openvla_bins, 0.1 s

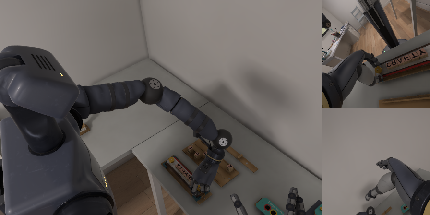R 213 185 617, 9 -70 71, 95 -16 -28, 96, tips 15 -12 123, 21 106 124, 4 106 125, -13 107 122, -28 104 102. L 149 308 1151, 7 76 65, 70 -50 51, 33, tips 14 -22 124, 24 -70 125, 6 -70 125, -10 -41 62, -21 -39 59. Camera 1878, -12 -73 -67

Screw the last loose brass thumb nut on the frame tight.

128 128 128 128 128 128 255 128 128 128 128 128 128 128 128 128 128 128 128 128 128 128 128 128 128 125 107 108 84 128 128 128 128 128 128 128 128 128 128 128 128 128 128 128
